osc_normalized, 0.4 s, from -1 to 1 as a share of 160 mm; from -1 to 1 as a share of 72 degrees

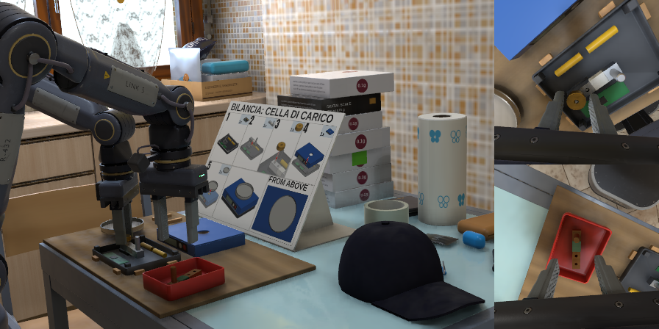R 423 -202 108, 0 0 -100, -48 88 0, 48. L 434 45 49, 0 0 -100, -68 -74 0, 33. Base. Camera -140 -1242 465, 56 81 -20, 82 -58 -5

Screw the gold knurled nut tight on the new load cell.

[0.000, 0.000, 0.000, 0.000, 0.000, 0.000, 0.13, 0.004, -0.001, -0.001, 0.000, 0.002, 0.636, 0.40, 0.000, 0.000, 0.000]
